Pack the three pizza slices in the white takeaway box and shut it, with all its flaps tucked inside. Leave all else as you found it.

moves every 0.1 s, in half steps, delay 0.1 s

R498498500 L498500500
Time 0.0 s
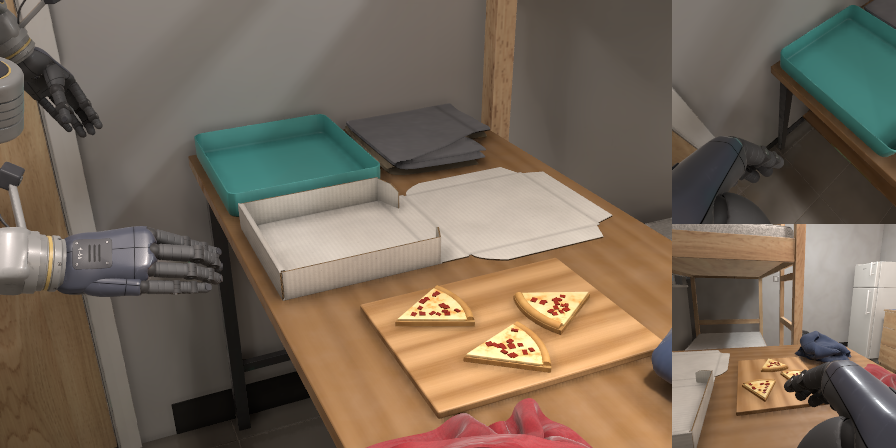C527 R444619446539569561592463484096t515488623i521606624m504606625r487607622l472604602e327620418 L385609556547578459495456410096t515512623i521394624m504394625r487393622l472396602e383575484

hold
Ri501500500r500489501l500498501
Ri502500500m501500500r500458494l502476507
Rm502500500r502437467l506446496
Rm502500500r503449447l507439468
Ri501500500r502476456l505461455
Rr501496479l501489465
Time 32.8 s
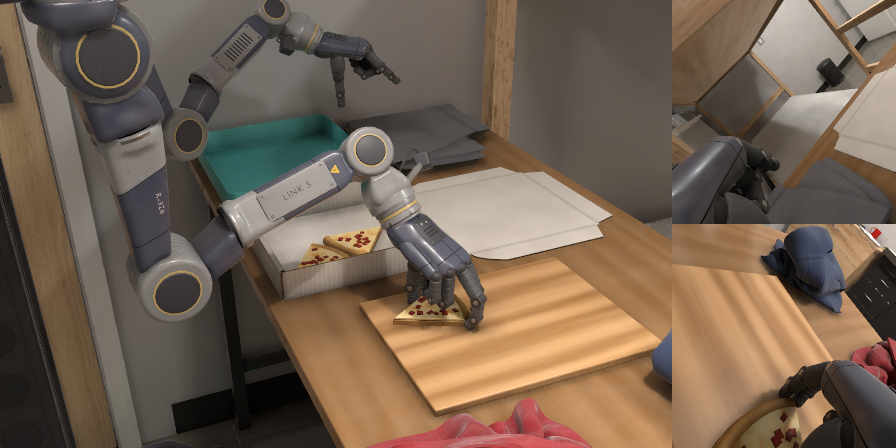C527 R528652472501600499579499439080t515500624i524594625m506596625r490540566l479539559e440627456 L508619616538592506408538506072t515512623i516394624m506456575r490460566l479461559e420620569

R498498498i499494500r500500497
Rt500506500r500500497l500500498
R498496498r500500497l500501498
R498492500
R497472503500494500500
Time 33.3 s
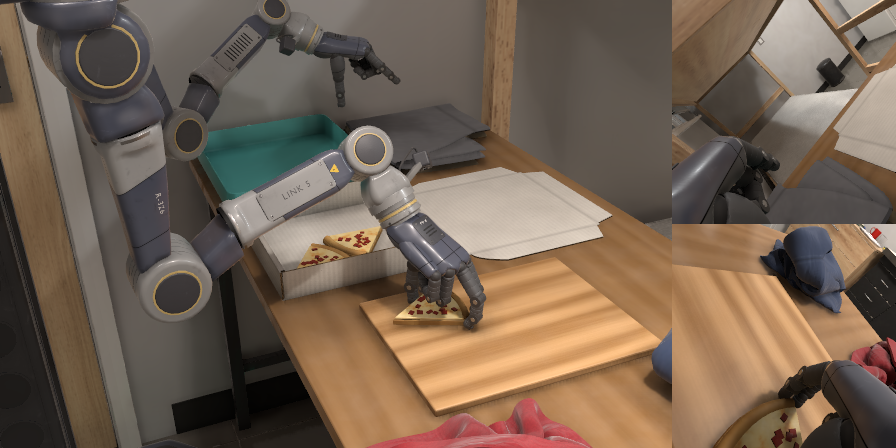C527 R528652472501600499579499439077t515502624i524593625m506595625r490540561l479540555e440627456 L508619616538592506408538506072t515512623i516394624m506456575r490460566l479461559e420620569

R493448506500488500500i500496500m500498500r500501499l500500499
R484428518500480500500
R472422537500474500500
R456440557500468500500t501506501r499501499
R443466575500466500500
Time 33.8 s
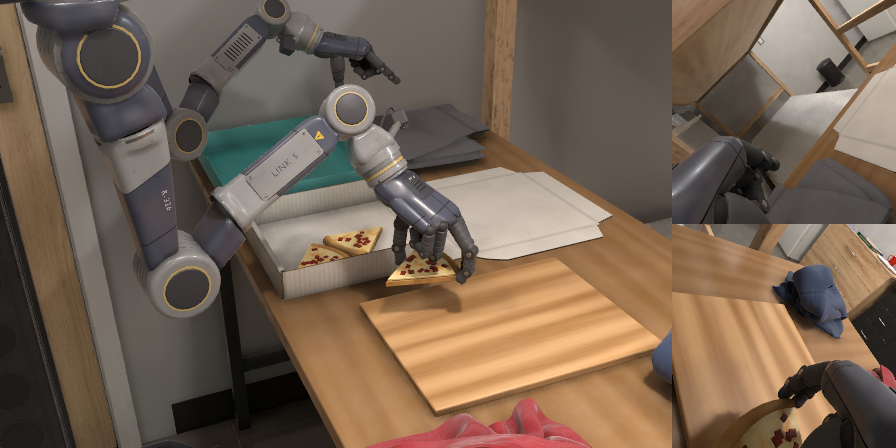C527 R524636478501600499588499453077t515502624i524593625m506595625r490541560l478540554e442627457 L508619616538592506408538506072t515512623i516394624m506456575r490460566l479461559e420620569

R437486584500468500500
R436496587500468500500
R436500589500468500500
R434502589500468502500
R434502587502470502500
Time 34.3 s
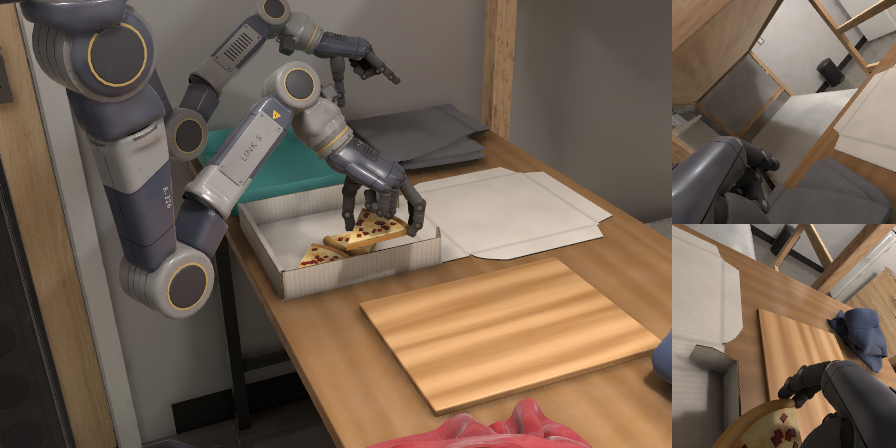C527 R507634502502600499598498482076t515503625i524593625m506594625r490541559l478540554e439627456 L508619616538592506408538506072t515512623i516394624m506456575r490460566l479461559e420620569

R434500587502470500500
R434500589500468500500
R436500589500468502500
R438504586500468502500
R439512582502470500500
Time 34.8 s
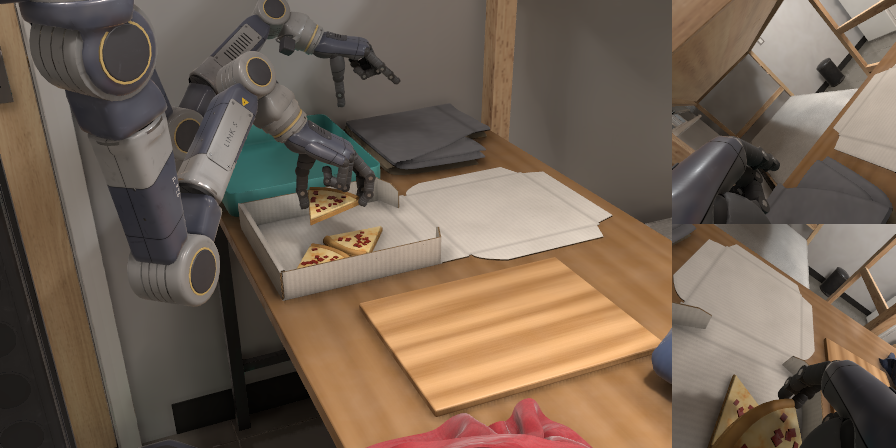C527 R489634526501600500599499512075t515503625i524592625m506594625r490541559l478540554e441626460 L508619616538592506408538506072t515512623i516394624m506456575r490460566l479461559e420620569

R451534565502478500500t501506500i499495501m500497500
R465556543500486502500
R481566523
R492566508502498500500
R496556501
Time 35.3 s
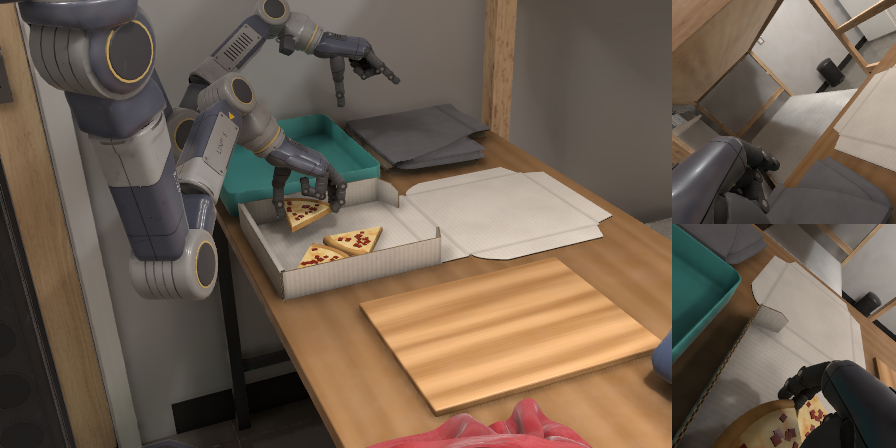C527 R479647540501600500596499526074t516503624i524592626m506593625r490541559l478540554e441626462 L508619616538592506408538506072t515512623i516394624m506456575r490460566l479461559e420620569

R498540498
R500522498
hold
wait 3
Rt499503500i499498500m500499500
Rt500501500i500499500m501500500
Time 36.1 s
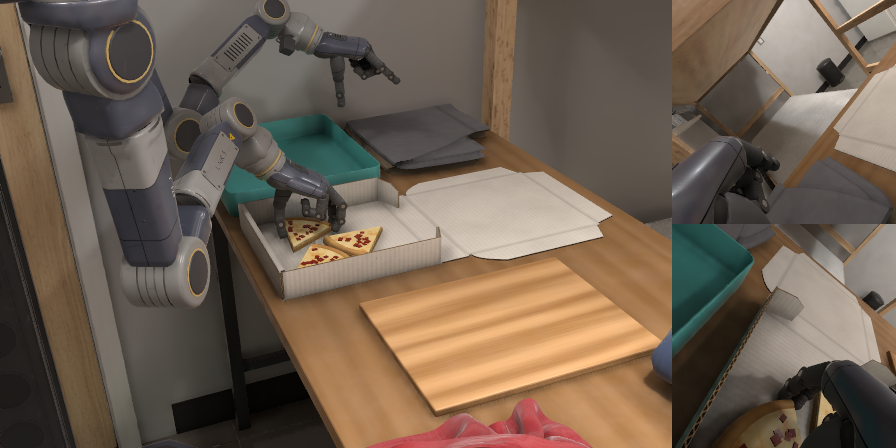C527 R479655540501600500596499527074t516503624i524592626m506593625r490541559l478540554e439627458 L508619616538592506408538506072t515512623i516394624m506456575r490460566l479461559e420620569

Rt500499500i500501500m500501500
Rt500497500i500503500m500503500
Rt500496500i500504500m500504500
Rt500493500i500506500m500507500r500500501l500500501
Rt500492500i500507500m500506500r500499503l501499502
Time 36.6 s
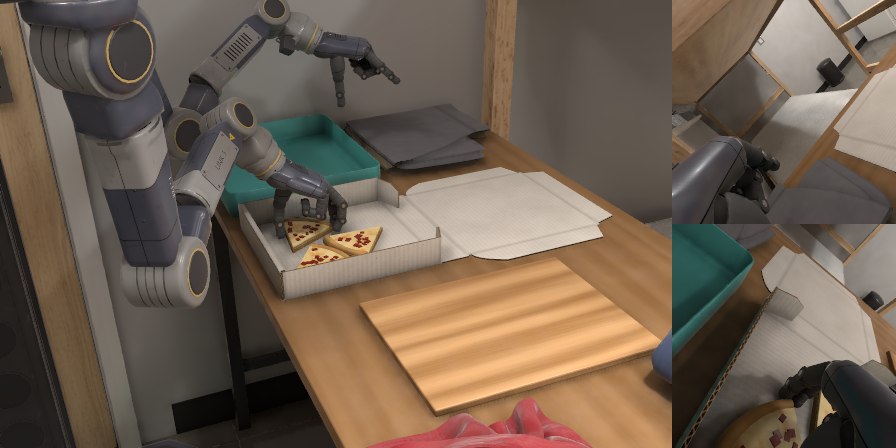C527 R479655540501600500596499527082t515499624i524595626m506596625r490541559l478540554e439627458 L508619616538592506408538506072t515512623i516394624m506456575r490460566l479461559e420620569

Rr500499505l501499504
Rr500499505l501499504
Rr500499503l500500503
Rr500500502l500500502
hold
hold
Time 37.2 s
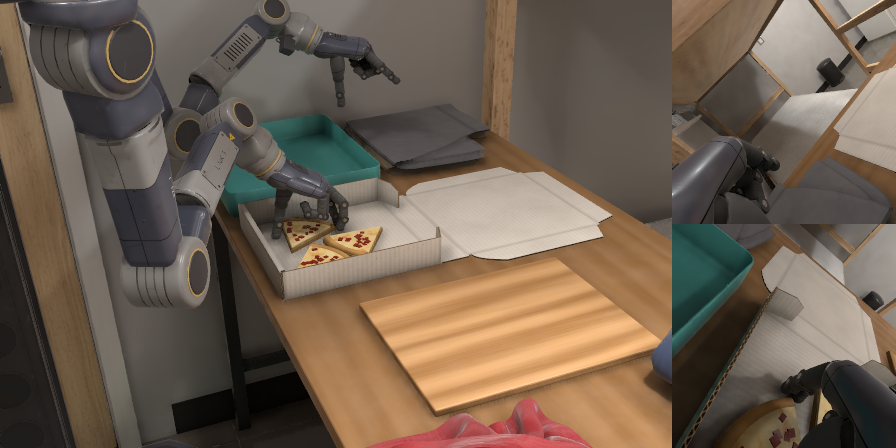C527 R479655540501600500596499527094t515492624i524602626m506601625r490540565l479539559e439627458 L508619616538592506408538506072t515512623i516394624m506456575r490460566l479461559e420620569

R498476498
R500448498
R503424495498498500500
R512414491496494499500
R530422481493484495500
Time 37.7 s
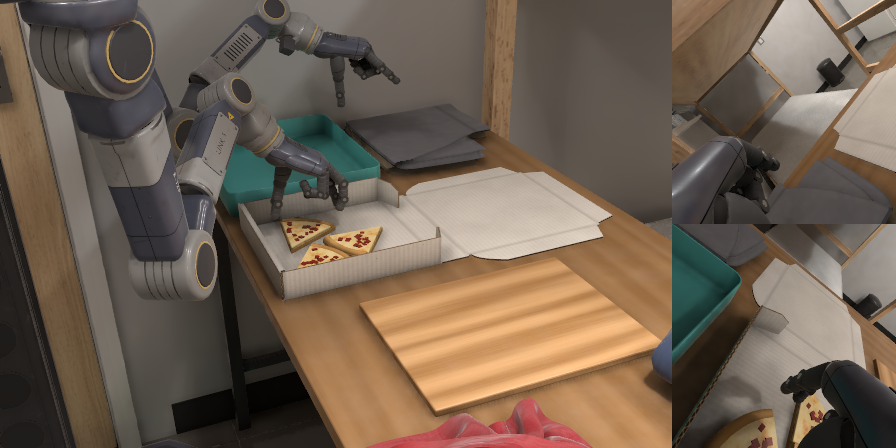C527 R480642540501600499596499528094t515492624i524602626m506601625r490540566l479539559e440626462 L508619616538592506408538506072t515512623i516394624m506456575r490460566l479461559e420620569

R545438473490476492500
R543456474490478492500
R532472480491484496500
R516488488
R503496495500498498500
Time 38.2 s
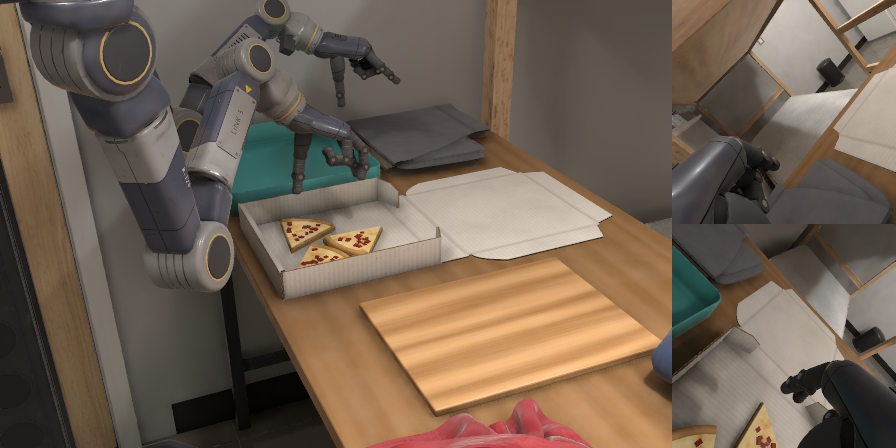C527 R489630534507599492590497543094t515492624i524602626m506601625r490540566l479539559e445625465 L508619616538592506408538506072t515512623i516394624m506456575r490460566l479461559e420620569

hold
hold
Ri499500500m500499500
Rt499499500i497501500m499486499
Rt500497499i495503499m499458484
Rt500496499i493503498m500447461
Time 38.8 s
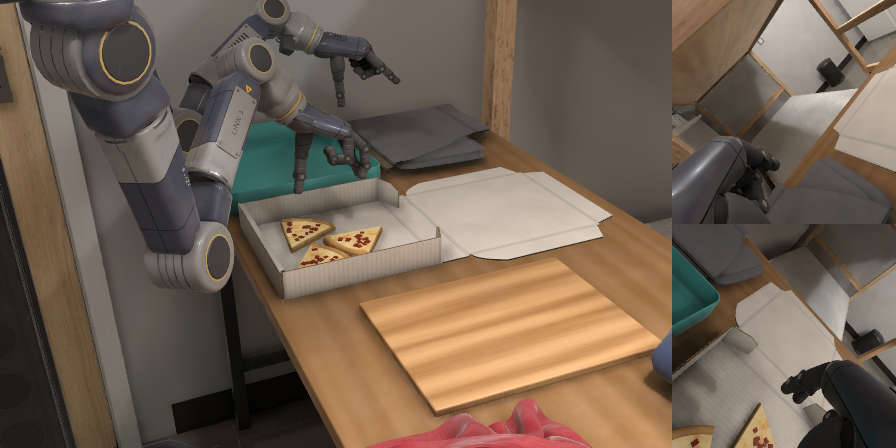C527 R490630534508599492590497544094t515492624i523602626m506601625r490540566l479539559e445625465 L508619616538592506408538506072t515512623i516394624m506456575r490460566l479461559e420620569

R500498498i494503498m501461454
Rm501484466
hold
Rm500499495
hold
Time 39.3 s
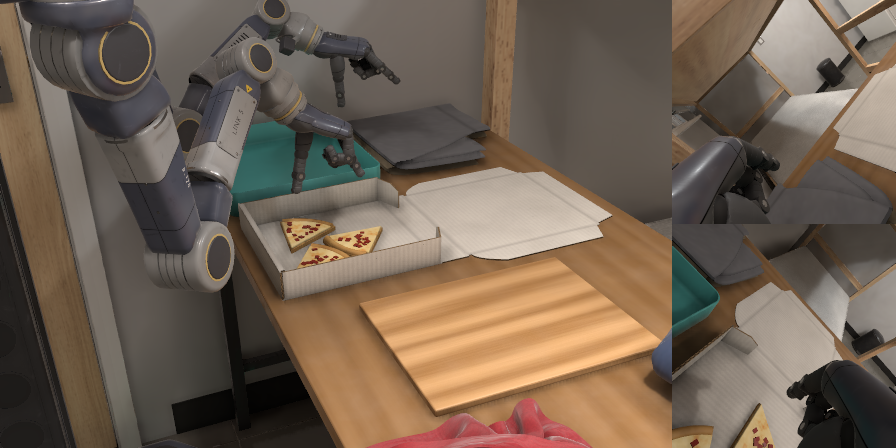C527 R490629534508599492590497544070t515488623i515601625m506544577r490540566l479539559e445625465 L508619616538592506408538506072t515512623i516394624m506456575r490460566l479461559e420620569

R503500495500498500500t500501500i500503499 L499500494t500497501i500503501
R510502491498496498500 L499502486503500503500t500490503i500509503m500500498r500500498l500499499
R518504488496494499500t500503501i500499500 L501506477505502505500t500498501i500502501m500500499r500500499l500499500
R523504484496492499500t500503501i499500500 L502510471506502507500t500499500i500501500l500500501
R527504484496492499500t500506501i500499500 L501512467506502507500t500499500i500502500l500500501
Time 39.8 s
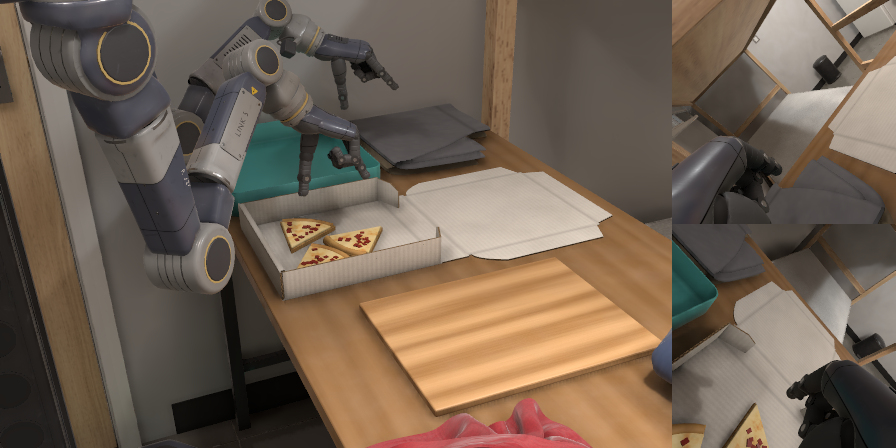C527 R493630532508599490588497547067t515490624i515599626m506544574r490540566l479539559e445625464 L508621613536593508407535508065t515507625i516399625m506456573r490460565l479461559e420621567

R529506483495490497500t500509502i500497501m500500497r500500498l500500498 L500510465506502507500t500485503i500514503m500500499r500500499l500500499
R528506481495490497500t499505500i500497500m501500500r500500501l501500500 L501510467508502508500t500496500i500500499m500500501r500500501l501500500
R527506482498490498500t500502500m500500501r500500501 L501512467508502508500
R528504481498490498500t500503501i500497501m500500499r500500499l500500499 L501512467506502507500t500504498r500500501l500500501
R529504483495490497500t500502500i500503499m500500501r500500501l500500501 L501512467506502507500t500499499
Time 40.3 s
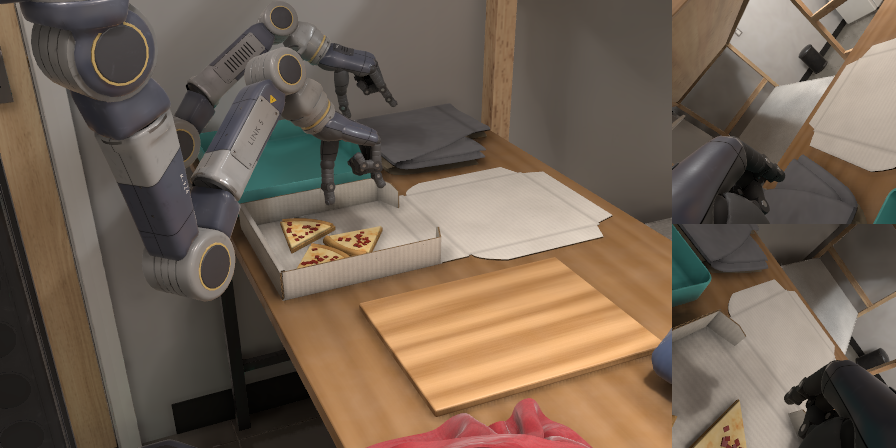C527 R501632528511599487583498555056t515498625i515594627m506544574r490540566l479539559e445625462 L508624605529595513404527511055t515502625i516407627m506456574r490460566l479461560e418622564

R529506483495492497500i500497498r500500501 L501512467506502509500t500496500i500502498
R529506483495492497500t500500499m500500501r500500501 L501510467506502509500t500495500i500501499
R527506484495490497500t500501499i500494495 L501510467506502507500t500495499i500492498
R527504482495490497500t500503499i500497496 L501512467508502506500t500495497
R527504482495490497500t500505499i500496493 L501512467508502506500t500495494
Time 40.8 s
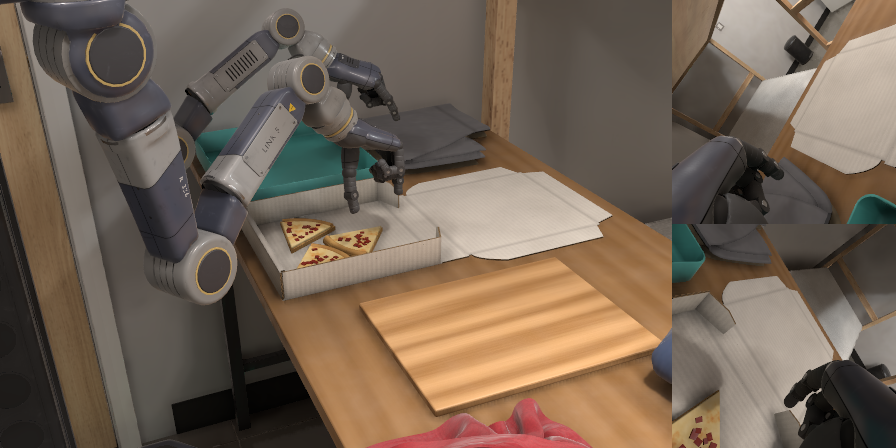C527 R509633524514598484579499562052t515500625i515589625m506544574r490540566l479539560e446625461 L509628597523596518403520514051t515497624i516406626m506456574r490460566l478461560e416623561

R529504483496490499500t500505496 L501512467506502509500t500492498i500508501m500500499r500500499l500500499
R529506483496490499500t500506493i500496493 L501512467506502509500t500485503i500522503m500500497r500500497l500500497
R529506483495492497500t500504493i500497495 L501512467506502507500t500502501i500505500m500501500r500499500l501500500
R528506481495492497500t499504493i500496493 L501512469506502507500t500502492i500504494m500500501r500500501
R527504484495490497500t500505491i500497495 L501512469506502509500t500501485i500500491
